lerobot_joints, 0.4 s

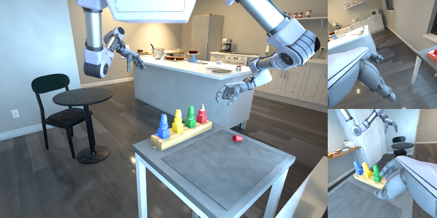R joints -21 47 99 106 -82 -48, 209 -312 1039, -55 46 -70, 55 83 11, 41, tips 15 19 124, 23 75 125, 5 75 126, -11 40 66, -27 38 59. L joints 9 12 114 49 -95 -16, 460 194 1146, -18 -26 -95, -77 64 -3, 96, tips 15 12 123, 26 -105 124, 5 -106 125, -16 -106 122, -40 -102 103. Torso joints 713. Base. Camera -713 -117 1347, 92 11 -37, 12 -99 1
{"right_j1.pos": -21.3, "right_j2.pos": 47.4, "right_j3.pos": 99.5, "right_j4.pos": 106.2, "right_j5.pos": -82.4, "right_j6.pos": -48.4, "right_grip.pos": 43, "right_thumb_x.pos": 15.1, "right_thumb_y.pos": 18.8, "right_thumb_z.pos": 124.4, "right_index_x.pos": 23.0, "right_index_y.pos": 75.1, "right_index_z.pos": 125.2, "right_middle_x.pos": 5.0, "right_middle_y.pos": 74.9, "right_middle_z.pos": 125.6, "right_ring_x.pos": -11.3, "right_ring_y.pos": 40.0, "right_ring_z.pos": 65.7, "right_little_x.pos": -27.1, "right_little_y.pos": 37.7, "right_little_z.pos": 59.4, "left_j1.pos": 9.4, "left_j2.pos": 12.0, "left_j3.pos": 114.2, "left_j4.pos": 48.5, "left_j5.pos": -94.8, "left_j6.pos": -16.3, "left_grip.pos": 100, "left_thumb_x.pos": 15.0, "left_thumb_y.pos": 12.0, "left_thumb_z.pos": 123.1, "left_index_x.pos": 25.9, "left_index_y.pos": -105.4, "left_index_z.pos": 124.4, "left_middle_x.pos": 5.0, "left_middle_y.pos": -106.2, "left_middle_z.pos": 125.3, "left_ring_x.pos": -16.1, "left_ring_y.pos": -106.3, "left_ring_z.pos": 121.7, "left_little_x.pos": -39.7, "left_little_y.pos": -102.0, "left_little_z.pos": 103.2, "t1.pos": 712.9, "forward.pos": 0.0, "left.pos": 0.0, "turn_left.pos": 0.0}

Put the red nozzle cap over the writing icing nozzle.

{"right_j1.pos": -28.7, "right_j2.pos": 49.0, "right_j3.pos": 87.7, "right_j4.pos": 114.8, "right_j5.pos": -70.4, "right_j6.pos": -55.5, "right_grip.pos": 43, "right_thumb_x.pos": 15.2, "right_thumb_y.pos": 18.1, "right_thumb_z.pos": 124.4, "right_index_x.pos": 23.0, "right_index_y.pos": 75.5, "right_index_z.pos": 125.1, "right_middle_x.pos": 5.0, "right_middle_y.pos": 75.5, "right_middle_z.pos": 125.6, "right_ring_x.pos": -11.5, "right_ring_y.pos": 40.3, "right_ring_z.pos": 65.1, "right_little_x.pos": -27.3, "right_little_y.pos": 37.6, "right_little_z.pos": 59.5, "left_j1.pos": 9.5, "left_j2.pos": 12.1, "left_j3.pos": 114.2, "left_j4.pos": 48.5, "left_j5.pos": -94.8, "left_j6.pos": -16.3, "left_grip.pos": 100, "left_thumb_x.pos": 15.0, "left_thumb_y.pos": 12.0, "left_thumb_z.pos": 123.1, "left_index_x.pos": 25.9, "left_index_y.pos": -105.4, "left_index_z.pos": 124.4, "left_middle_x.pos": 5.0, "left_middle_y.pos": -106.2, "left_middle_z.pos": 125.3, "left_ring_x.pos": -16.1, "left_ring_y.pos": -106.3, "left_ring_z.pos": 121.7, "left_little_x.pos": -39.7, "left_little_y.pos": -102.0, "left_little_z.pos": 103.2, "t1.pos": 712.9, "forward.pos": 0.0, "left.pos": -0.1, "turn_left.pos": 0.0}
